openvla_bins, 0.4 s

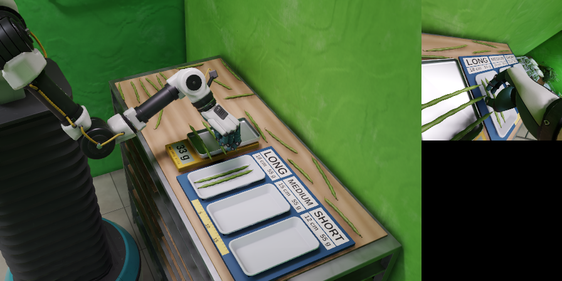R 46 10 1328, 0 77 64, 89 29 -35, 13, tips 15 33 124, 24 61 125, 7 61 126, -10 41 66, -21 39 60. Base. Camera 966, 0 -76 -65

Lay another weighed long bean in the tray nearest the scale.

127 98 153 128 54 66 35 128 128 128 128 128 128 128 128 128 128 128 128 128 128 128 128 128 128
